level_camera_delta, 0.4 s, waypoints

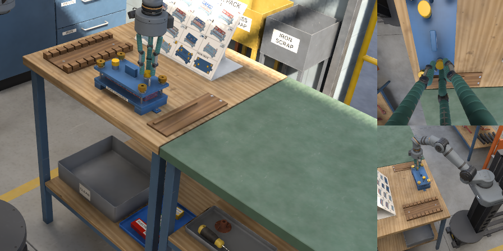R -51 829 1508, 0 100 0, 5 0 100, 24. Base. Camera 1812, 6 57 82, 100 -10 0

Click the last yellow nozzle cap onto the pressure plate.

R500511499500500500476
